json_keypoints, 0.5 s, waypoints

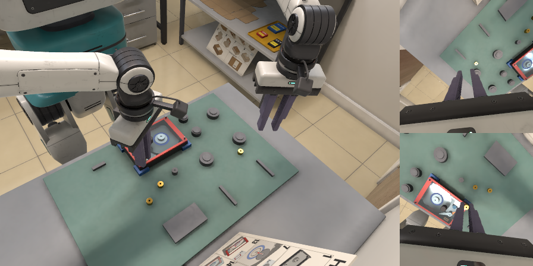R 435 -43 69, 0 0 -100, 45 -89 0, 13. L 578 222 136, 0 0 -100, -63 -78 0, 24. Base. Camera 767 -222 634, -42 46 -78, 66 75 9
{"right": {"points": [435.4, -43.3, 189.5, 427.7, -28.5, 69.5, 442.7, -57.9, 69.4]}, "left": {"points": [578.1, 222.3, 256.3, 564.1, 205.0, 136.4, 591.6, 239.0, 136.3]}, "base": [0.0, 0.0, 0.000]}

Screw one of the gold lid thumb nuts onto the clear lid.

{"right": {"points": [427.4, -47.6, 187.3, 422.6, -38.6, 67.3, 431.8, -56.5, 67.3]}, "left": {"points": [578.3, 222.4, 256.2, 564.3, 205.1, 136.3, 591.8, 239.1, 136.1]}, "base": [-0.2, 0.0, 0.000]}
